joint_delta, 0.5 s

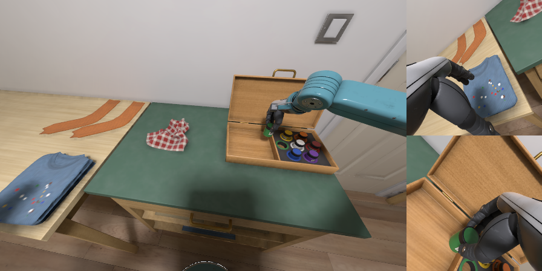R joints 99 65 -84 114 57 -76 65, 559 -322 122, 0 0 -100, 97 -22 0, 29, tips 16 24 124, 22 68 126, 4 68 125. L joints -22 56 80 133 87 -101 10, 312 474 200, 0 0 -100, -100 0 0, 96, tips 15 12 123, 21 -106 124, 4 -106 125. Torso joints 211. Base. Head -7 45. Camera 191 -10 467, 70 -9 -70, -12 -99 0

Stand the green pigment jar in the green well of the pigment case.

R457619503520499570451485t501513497i499491498m500496499 L500500500500499500500500 B500500500 E501500
